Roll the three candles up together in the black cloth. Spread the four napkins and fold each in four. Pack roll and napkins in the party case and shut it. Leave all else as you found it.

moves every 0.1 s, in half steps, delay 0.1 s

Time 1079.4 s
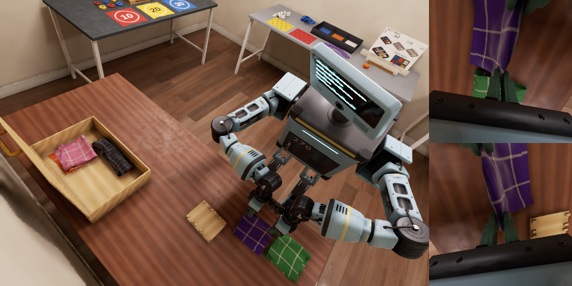C550 R589732352495598481436483425012e547683426 L609733335483598492564517575004e683650309

R494478491498500503500 L492478490496500502500
R496486492 L495484494496500502500
R496492495 L497490498
R498496499
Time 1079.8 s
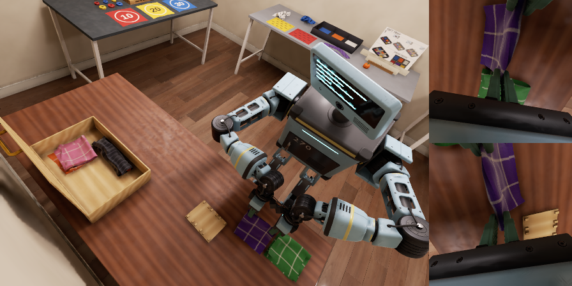C550 R587728350493598480436480425012e547681425 L607729333481598490563520575004e684648309

hold
hold
R497496498497500501500 L498496496
R495490494 L495490494499500502500
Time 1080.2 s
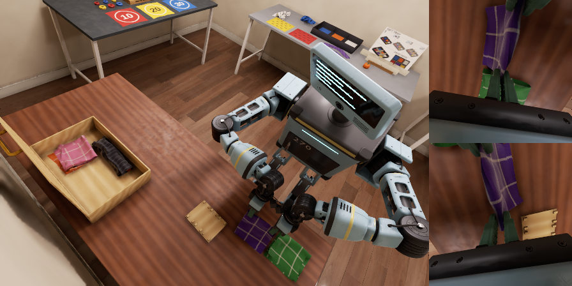C550 R587727350493598479436479426012e547680425 L607728333480598490563520575004e684648310

R491480489496500502500 L491482489496500502500
R487474484497498505500 L487474484495500504500
R485466480497500505500 L482466480495500504500
R481462478495500504500 L481462478495500504500
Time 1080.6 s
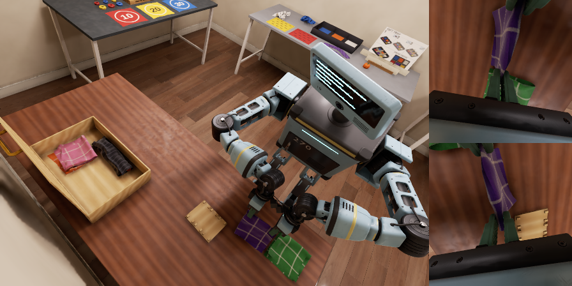C550 R585723347491597477437476426012e546678424 L605724330478597487563524574004e685646310

R480458477492500504500 L480460477494500505500
R480458477492500504500 L480460477494500505500e501476506
R482458476494500505500e500472493 L481460478494500505500
R482460476494500505500e501470491 L481460478495502504500
